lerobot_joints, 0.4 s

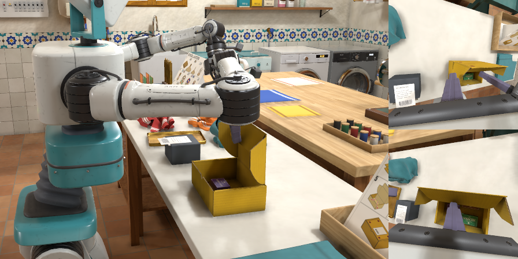R joints 92 31 -84 108 -98 76 -97, 480 -21 183, 27 29 -92, -4 -95 -31, 0. L joints 95 45 -79 90 -73 88 -123, 505 154 241, 3 -37 -93, 16 -91 37, 0. Torso joints 353. Base. Camera 0 -1149 578, 28 91 -29, 96 -29 1
{"right_j1.pos": 91.7, "right_j2.pos": 30.7, "right_j3.pos": -83.9, "right_j4.pos": 108.0, "right_j5.pos": -98.4, "right_j6.pos": 76.0, "right_j7.pos": -96.9, "right_grip.pos": 0, "left_j1.pos": 95.3, "left_j2.pos": 44.7, "left_j3.pos": -78.9, "left_j4.pos": 90.0, "left_j5.pos": -72.5, "left_j6.pos": 87.7, "left_j7.pos": -122.6, "left_grip.pos": 0, "t1.pos": 352.9, "forward.pos": 0.0, "left.pos": 0.0, "turn_left.pos": 0.0}

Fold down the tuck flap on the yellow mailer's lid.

{"right_j1.pos": 95.3, "right_j2.pos": 31.0, "right_j3.pos": -81.1, "right_j4.pos": 111.3, "right_j5.pos": -94.7, "right_j6.pos": 79.8, "right_j7.pos": -93.8, "right_grip.pos": 0, "left_j1.pos": 94.7, "left_j2.pos": 38.6, "left_j3.pos": -80.3, "left_j4.pos": 77.2, "left_j5.pos": -71.5, "left_j6.pos": 89.6, "left_j7.pos": -117.6, "left_grip.pos": 48, "t1.pos": 352.8, "forward.pos": -0.1, "left.pos": 0.0, "turn_left.pos": 0.0}
